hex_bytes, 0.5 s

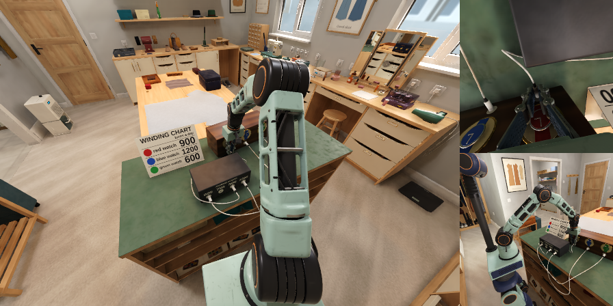R 2 606 642, -9 99 14, -85 0 -52, 11. Camera 1558, 0 70 72, 100 0 0

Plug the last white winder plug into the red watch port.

7C7801808800800800FFF
